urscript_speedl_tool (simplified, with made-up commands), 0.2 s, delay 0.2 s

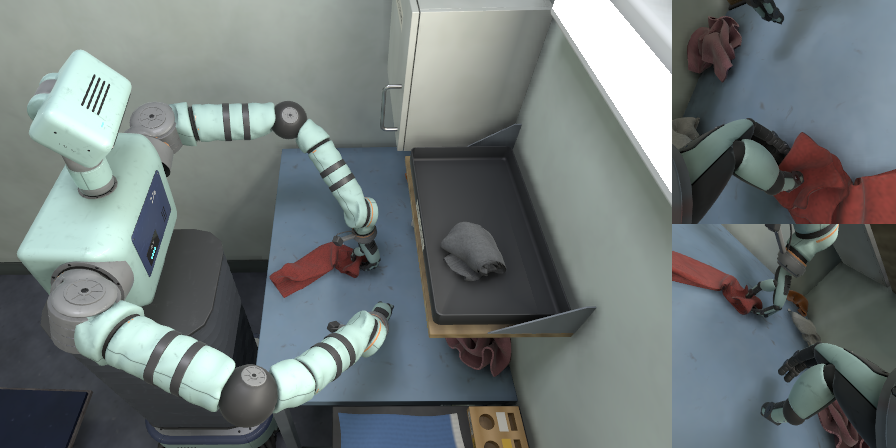R 81 1009 506, 4 100 7, 50 -8 86, 40, tips 12 13 104, 17 66 105, 4 66 105. L 40 1050 719, -39 89 24, -76 -46 46, 18, tips 13 -22 105, 18 -53 106, 3 -52 105. Base. Camera 1072, -2 77 63, 100 2 0

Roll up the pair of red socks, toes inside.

right: speedl(in_tool([0.000, 0.000, 0.000, 0.00, 0.00, 0.00]), a=5)
right: rq_move(128)
right: set_thumb([0.000, 0.000, 0.000])
right: set_index([0.000, 0.000, 0.000])
right: set_middle([0.000, 0.000, 0.000])
left: speedl(in_tool([-0.003, -0.001, 0.006, 0.00, 0.00, 0.00]), a=5)
left: rq_move(255)
left: set_thumb([0.000, -0.010, 0.000])
left: set_index([0.000, 0.020, 0.005])
left: set_middle([0.000, 0.014, 0.001])
set_base([0.000, 0.000, 0.00])
